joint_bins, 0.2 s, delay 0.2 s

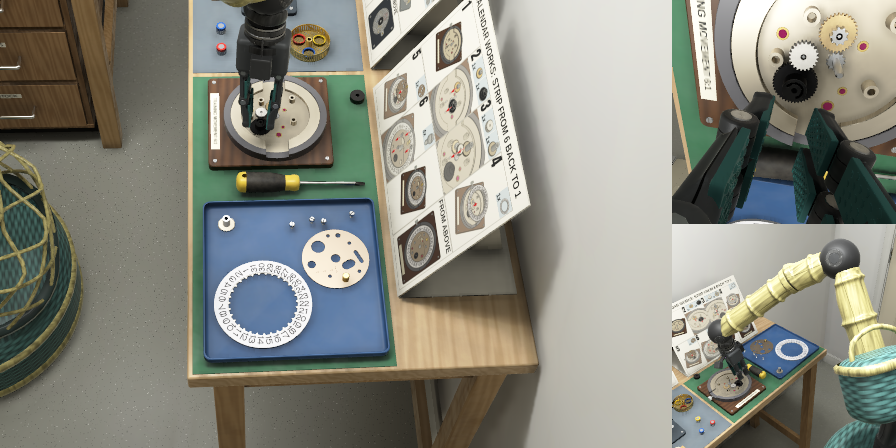R joints 149 20 16 109 -47 -62 -37, 678 -292 86, -10 -26 -96, 95 -30 -1, 26. Torso joints 556. Camera 477 -1298 1396, 18 50 -85, 97 -23 7

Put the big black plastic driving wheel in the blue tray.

125 127 127 128 127 131 129 59 128
